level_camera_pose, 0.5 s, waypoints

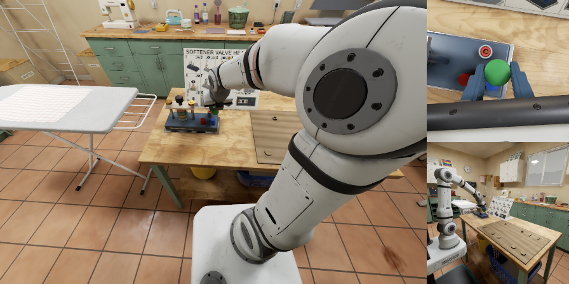R 9 405 534, -8 87 49, 98 -1 18, 33. Base. Camera 527, 0 77 63, 100 0 0
R502601384492587549598499518033 B500500500

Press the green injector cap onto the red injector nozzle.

R498601384489587549597499523000
